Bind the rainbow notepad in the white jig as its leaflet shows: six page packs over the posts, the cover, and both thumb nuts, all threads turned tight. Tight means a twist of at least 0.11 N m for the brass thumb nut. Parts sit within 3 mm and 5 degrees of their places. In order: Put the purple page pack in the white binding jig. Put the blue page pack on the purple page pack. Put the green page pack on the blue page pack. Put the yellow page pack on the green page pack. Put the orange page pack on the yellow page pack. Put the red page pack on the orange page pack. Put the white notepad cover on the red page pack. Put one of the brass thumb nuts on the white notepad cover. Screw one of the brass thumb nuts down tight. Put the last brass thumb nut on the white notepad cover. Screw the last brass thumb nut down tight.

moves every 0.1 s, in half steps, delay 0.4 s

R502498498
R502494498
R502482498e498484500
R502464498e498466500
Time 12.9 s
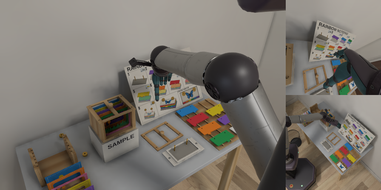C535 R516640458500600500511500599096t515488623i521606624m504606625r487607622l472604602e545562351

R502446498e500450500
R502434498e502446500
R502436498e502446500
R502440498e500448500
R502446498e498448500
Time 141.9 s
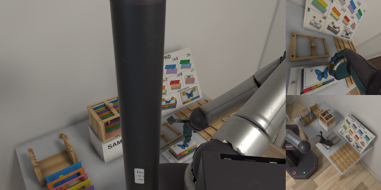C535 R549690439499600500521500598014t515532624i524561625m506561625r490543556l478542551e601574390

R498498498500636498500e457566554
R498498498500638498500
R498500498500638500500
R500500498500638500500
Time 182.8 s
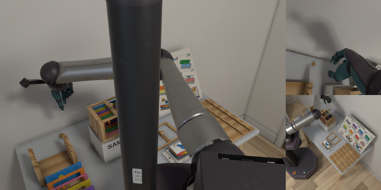C535 R414653449500600499476501597029t515525624i524568625m506569625r490541565l478539559e513587413

R479604509
R487582506
R493564505
R496546503502500500500
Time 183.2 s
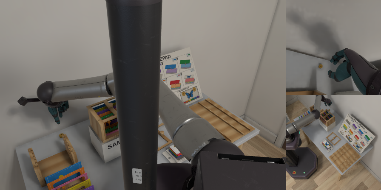C535 R406677451500600499476501597029t515525624i524568625m506569625r490541565l478539559e500603410

R498532502
R500518500
hold
hold
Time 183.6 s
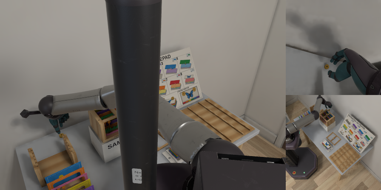C535 R403688452500600500476501597029t515525624i524568625m506569625r490541565l478539559e497610407

hold
hold
hold
hold
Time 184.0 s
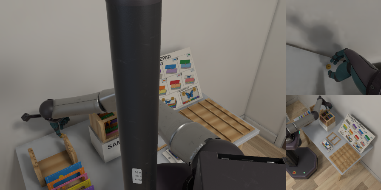C535 R403692453500600500476500597029t515525624i524568625m506569625r490541565l478539559e495613406

R504496497
hold
R504496497
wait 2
R502500500
R501504504
R501512504
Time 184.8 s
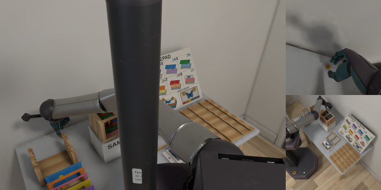C535 R403692453500600500476500597029t515525624i524568625m506569625r490541565l478539559e495613406

R501516504
R502522502
R502526502
R502526500
R502522500
R502518498
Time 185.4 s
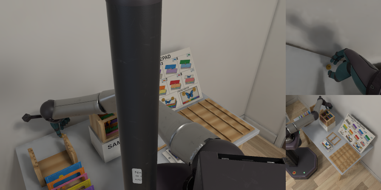C535 R403694454500600500476500597029t515525624i524568625m506569625r490541565l478539559e494615406

R502512498
R502506498
hold
hold
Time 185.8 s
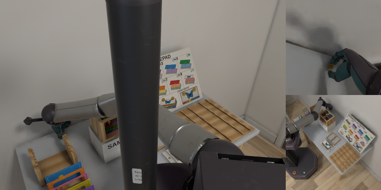C535 R403698454500600500476500597029t515525624i524568625m506569625r490541565l478539559e493617405

hold
Rt500509501i500495500m500495500
hold
Rt500504500i500495500m500494500
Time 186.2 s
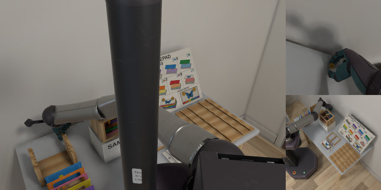C535 R403700454500600500476500597029t515525624i524568625m506569625r490541565l478539559e493618404

Rt500503500i500495500m500494500
Rt500504499i499499500m500499499
Rt501508498i499499499m500499499r500500498l501500498
Rr500500497
R502494498t501508498i500497499m500497499l501500497
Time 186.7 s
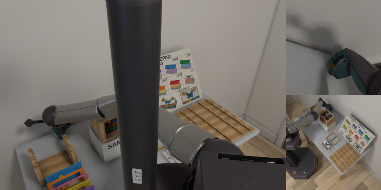C535 R403700454500600500476500597017t515531625i524563625m506563626r490541565l478539559e493618404

R501486496t500506498i500496499r500500497
R503474494t500506499m500496499r500500497l500500498
R503466492l500501498
R505458491
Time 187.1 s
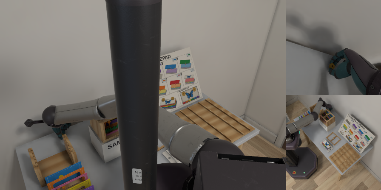C535 R403700454500600500476500597015t515533624i524564625m506564626r490541563l479539557e493618404

R505464491r500501499l500501498
hold
hold
R501496496
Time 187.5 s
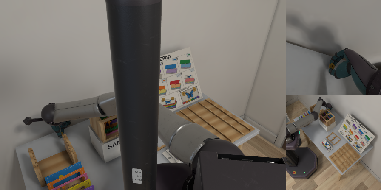C535 R403696453500600500476500597015t515533625i524563625m506563626r490541560l479540555e494615406

hold
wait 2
Re487482494
Re481470490
Re474456485
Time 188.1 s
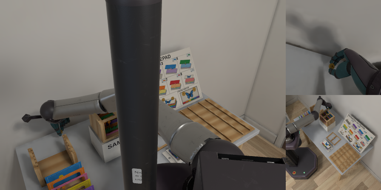C535 R404693452500600500476500597015t515533625i524563625m506563626r490541559l478541553e495613406

hold
hold
R502498498
R502494498
R503478496
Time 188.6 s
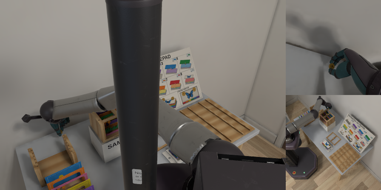C535 R404693452500600500476500597015t515533625i524563625m506563626r490541559l478541553e492606405

R507458493e481422478
R513432490e480392474
R519410487
R528390486
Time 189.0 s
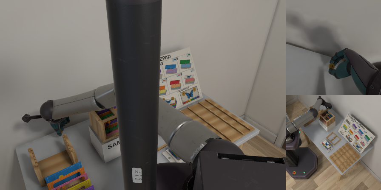C535 R404692452500600500476500597015t515533625i524563625m506563626r490541559l478541553e492605405

R534378485
R538368485
R542368484
R552372483
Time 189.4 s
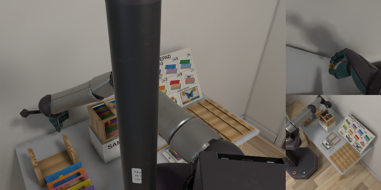C535 R405683451500600500476500597015t515533625i524563625m506563626r490541559l478541553e491591402

R564380481
R582390481
R598404479
R612424477
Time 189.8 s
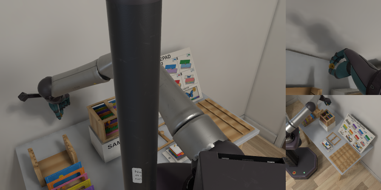C535 R411662449500600501476499597015t515533625i524563625m506563626r490541559l478541553e499574402

R622440476
R630456477
R634466476
R636476476e595434441
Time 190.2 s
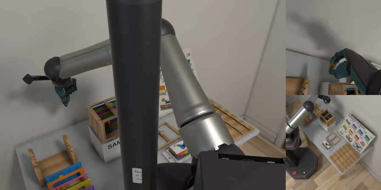C535 R426641446500600501476499597015t515533625i524563625m506563626r490541559l478541553e518554399

R636482476
R636490474
R636498474
R636506476
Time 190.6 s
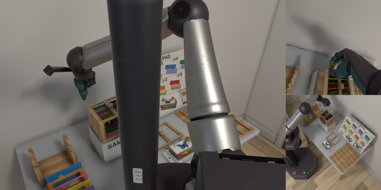C535 R445634443500600501476499597015t515533625i524563625m506563626r490541559l478541553e531544394

R636512476
R636518476
R636522474
R634528474
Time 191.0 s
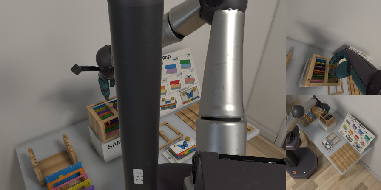C535 R471633438500600501476499597015t515533625i524563625m506563626r490541559l478541553e549532378

R632536477
R627550481
R621564482i499497500m500496498e538506497
R609580484498496500500e583534535
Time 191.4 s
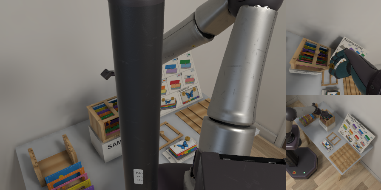C535 R491635435500600500476500597015t515533625i524563625m506563626r490541559l478541553e556527368

R593590486498488500500
R567582491500454500500
R546566496502420500500
R530550496502394500500
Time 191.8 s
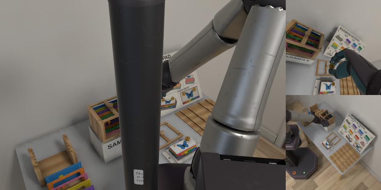C535 R513643432500600500476500597015t515533625i524563625m506563626r490541559l478541553e560525361

R524542497502384500500
R520538497500380500500
R520536497500380500500
R518534496500382500500e503552568
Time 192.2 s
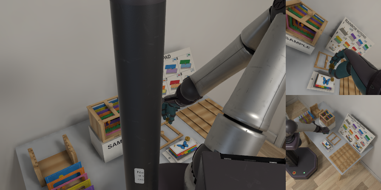C535 R526657431500600499455501589015t515533625i524563626m507563625r490541559l478541553e580536369

R516534496500382500500e497558573
R514534496500382500500e488562578
R512536498500382500500e480566581
R510536499500382500500
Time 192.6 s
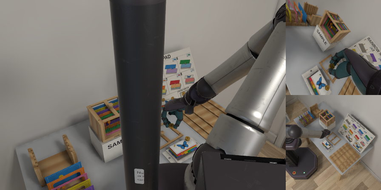C535 R530664430500600500408500540015t515533625i524563626m507563625r490541559l478541553e585543377

R508538499500384498500
R504536499500392498500
R502534500500406498500
R500530500500424498500
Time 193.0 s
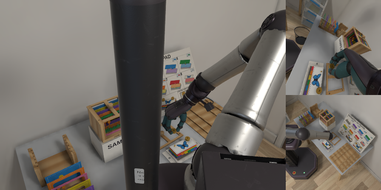C535 R532671430500600501404500470015t515533625i524563626m507563625r490541559l478541553e584553389

R500526498500440500500
R500520498500458500500
R500516498500470500500
hold
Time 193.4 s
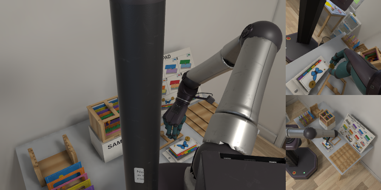C535 R534677430500600500442500419015t515533625i524563626m507563625r490541559l478541553e578563401

hold
R500500498500498500500
hold
hold
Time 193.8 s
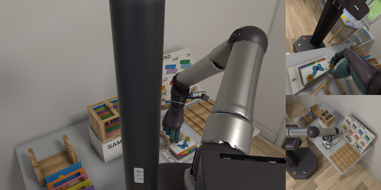C535 R534682430500600500470500405015t515533625i524563626m507563625r490541559l478541553e573568406

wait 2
R502508500
R504518501
R504526501
R502528502
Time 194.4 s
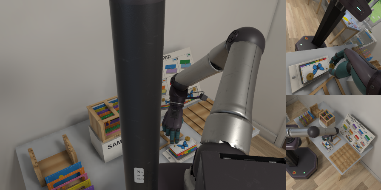C535 R534682430500600500472500404015t515533625i524563626m507563625r490541559l478541553e573568406

R500524500
R500518498
R500512498
R502510498
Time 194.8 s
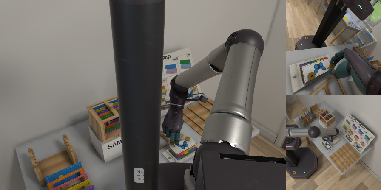C535 R534685430500600500472500404015t515533625i524563626m507563625r490541559l478541553e573570407

R502510498
R502510498
R500506498
hold
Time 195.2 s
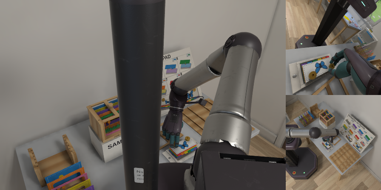C535 R534689431500600500472500404015t515533625i524563626m507563625r490541559l478541553e572573409

hold
R500500498500516500500t500511496i500495498m499495498r500501499
R500500498500534500500t500512496i500494498r500501498l500501499
R500500498502562500500t500512496l500501498
R500500498500586500500t501510497i499496499r499501498
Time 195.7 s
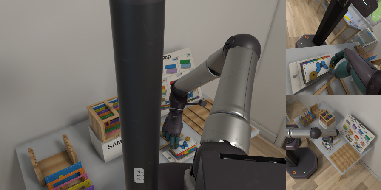C535 R534690431500600500472500404015t515533625i524563626m507563625r490541559l478541553e572574409

R500500498500610500500m500496499
R500500498500624502500
R500498498500634502500e569468439
R500498500502636502500t501512497i499495499m500496499r500500499
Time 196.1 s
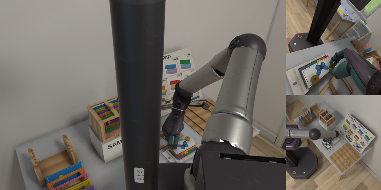C535 R534690431500600500444500417014t514534624i525563625m506563625r490543557l478542552e578573406

R500500498500638500500
R500500498502638500500
R502500498502638502500
R502500498502634502500
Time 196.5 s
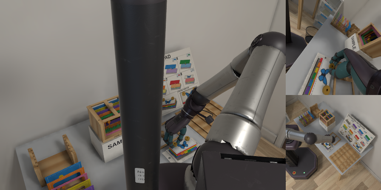C535 R534690431500600500402500479014t514533624i524562625m506562625r490543557l478542551e589568396

R502500498500626500500
R502500500500616500500e571590471
R500500500502606500500t503512496i498495498m500495498
R500500500502602500500
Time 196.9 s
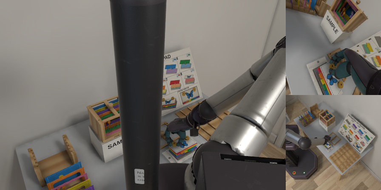C535 R534690431500600500413500549014t513533624i525562625m506562626r490543556l478542551e598567388

R500500502502598498500e503594536
R500500502502598498500
R500500502502598498500
R501500504502602498500e453584569
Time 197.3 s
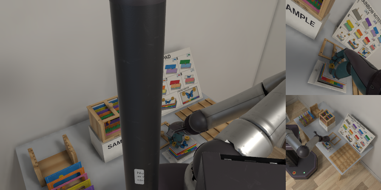C535 R534690430499600499464500593014t514534624i524563625m506562625r490543556l478542551e610579382

R501500504502612498500
R501500504502622498500
R500500502500630498500e415558574
R500500502500634498500t501514496m500498499
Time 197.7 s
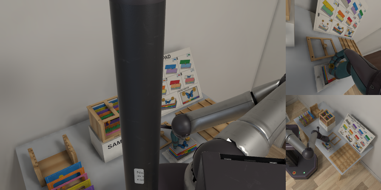C535 R534690430499600499522501598014t515533624i524562625m506561625r490543556l478542551e609594389

R500500502500636498500
R500500502500638498500
R500500502500638498500
R500500502500640498500e452448533
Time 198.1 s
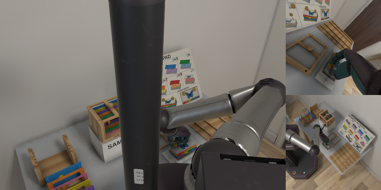C535 R534690430499600500581501558014t515532625i523561625m506560625r490543556l478542551e598607401

R500500502500640500500
R501496504502638500500
R500500502500622502500
R503500504500598502500
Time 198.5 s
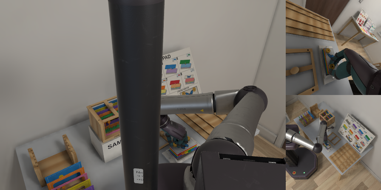C535 R534691430500600500596500471014t513532624i523561625m506561625r490543556l478542551e587617408

R500500502500562502500
R500500502500532500500
R500500502
hold
